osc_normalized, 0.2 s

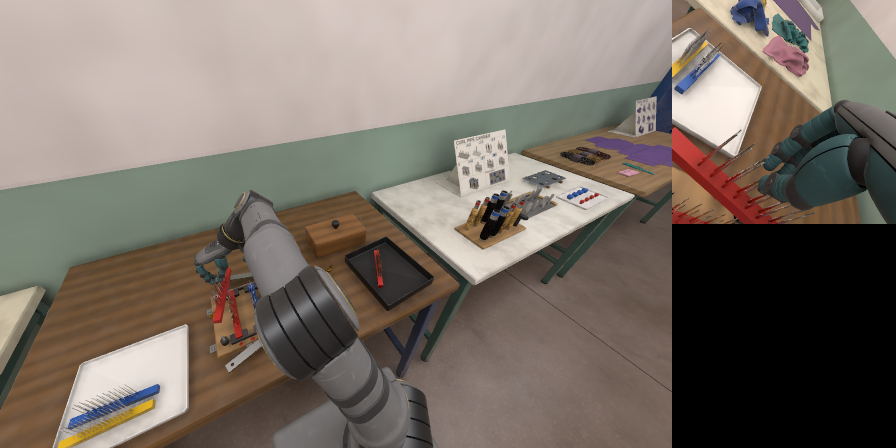R 476 216 194, 2 10 -99, 25 96 10, 4, tips 14 32 105, 19 48 106, 4 49 106. Base. Head -26 38. Camera 17 121 653, 70 -35 -62, -45 -90 0

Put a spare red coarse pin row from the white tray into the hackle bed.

[0.011, -0.090, -0.014, 0.010, -0.009, 0.213, 1.00, 0.000, 0.000, 0.000, 0.000, 0.000, 0.000, 0.000, 0.000, 0.000, 0.000, 0.000, 0.000, 0.000, 0.000]
